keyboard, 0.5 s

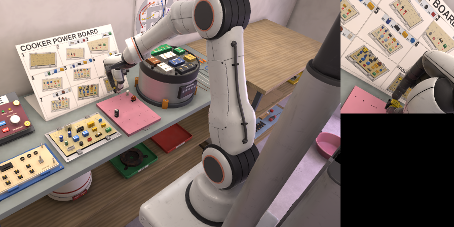R -134 701 982, 4 100 9, -63 -4 78, 6, tips 21 48 176, 22 86 178, 10 64 89, -15 61 80, -31 60 73. Base. Camera 780, 9 64 77, 99 -15 0

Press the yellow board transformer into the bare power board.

> a9 s13 e9 x6
